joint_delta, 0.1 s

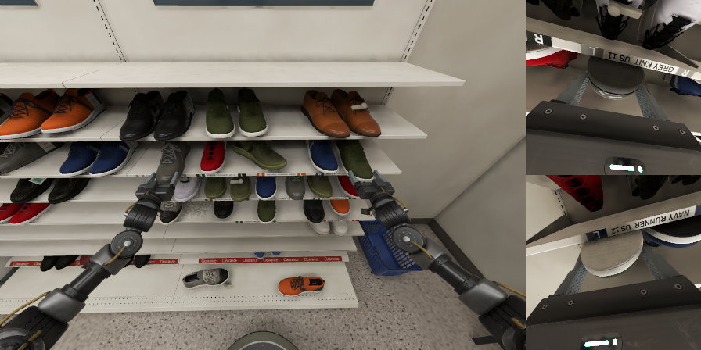R joints 19 47 -34 96 20 -18 47, 676 -418 1046, 100 2 0, -2 100 0, 96. L joints 14 40 -27 101 21 -23 37, 667 400 1046, 100 4 0, -4 100 0, 83. Torso joints 826. Base. Head 0 42. Camera 133 0 1529, 74 0 -67, 0 -100 0

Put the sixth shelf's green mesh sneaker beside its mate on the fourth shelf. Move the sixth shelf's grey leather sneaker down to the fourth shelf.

R490504502512507497498514 L491501502509509503494527 B500500500 E500500
